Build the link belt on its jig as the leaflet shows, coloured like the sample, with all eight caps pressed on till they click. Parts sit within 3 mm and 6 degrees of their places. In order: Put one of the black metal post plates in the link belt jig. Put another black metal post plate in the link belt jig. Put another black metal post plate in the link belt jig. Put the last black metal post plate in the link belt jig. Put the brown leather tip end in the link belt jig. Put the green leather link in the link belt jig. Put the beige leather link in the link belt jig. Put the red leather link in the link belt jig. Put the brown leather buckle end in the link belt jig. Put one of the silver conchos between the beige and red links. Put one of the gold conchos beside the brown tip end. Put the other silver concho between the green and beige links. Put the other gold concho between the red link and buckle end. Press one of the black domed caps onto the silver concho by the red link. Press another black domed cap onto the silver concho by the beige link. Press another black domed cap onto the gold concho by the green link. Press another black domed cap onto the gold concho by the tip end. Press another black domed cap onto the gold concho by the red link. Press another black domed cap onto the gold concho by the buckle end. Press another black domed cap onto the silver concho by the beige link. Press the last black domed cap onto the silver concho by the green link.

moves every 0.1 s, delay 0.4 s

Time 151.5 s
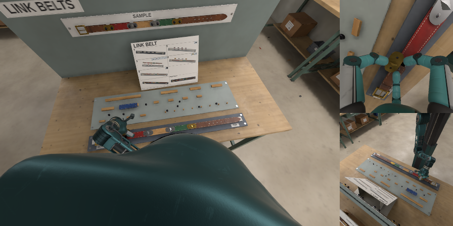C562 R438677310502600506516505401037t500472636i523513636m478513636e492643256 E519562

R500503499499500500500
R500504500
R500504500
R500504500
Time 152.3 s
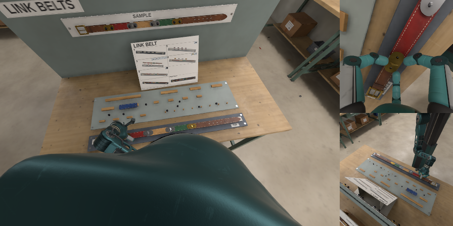C562 R438679305501600505515505401037t500472636i523513636m478513636e495644254 E519562

Ri499498499m501498499
Rt500503498i499498499m501498499
Rt500501500i500499500m500499500
Rt500499500i501500500m499500500
Rt500498500i501501500m499501500
Rt500497500i502501500m498501500
Rt500497500i504502500m495503500
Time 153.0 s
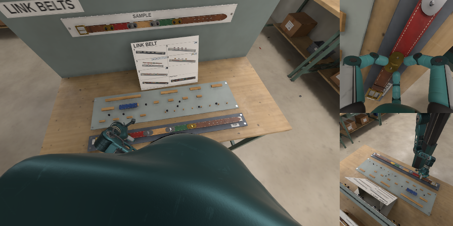C562 R438680305501600505515505401037t500472636i523513636m478513636e495644254 E519562

Ri504502500
R500497500t500499501m497502501
R500493500
R500491500
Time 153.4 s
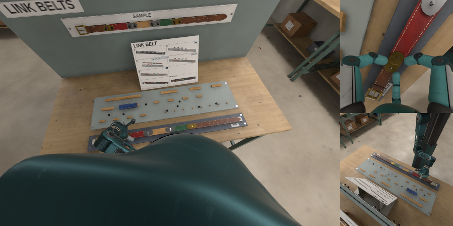C562 R438680305501600505515505401040t500469636i524514636m476514636e495644254 E519562

R500490501t500502500i498499500m502499500
R503489508500501500500t500508500i493496500m507496500
R507489518500502500500t500511500i490494500m510494500
R512493529500503500500t500511500i490494500m510494500
